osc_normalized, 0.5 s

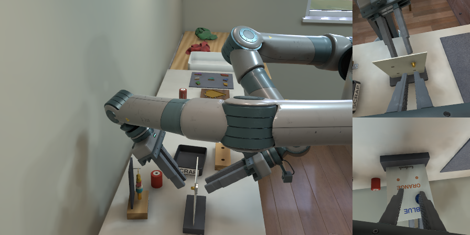R 541 207 123, 85 13 -52, 1 96 27, 36. L 624 223 141, -57 2 -82, 4 100 0, 15. Base. Camera 557 960 722, 9 -88 -46, -99 -11 1

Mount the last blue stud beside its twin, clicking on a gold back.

[-0.004, -0.734, -0.062, 0.055, 0.365, 0.073, 0.43, 0.021, -0.434, 0.225, -0.062, -0.441, -0.271, 0.77, 0.000, 0.000, 0.000]
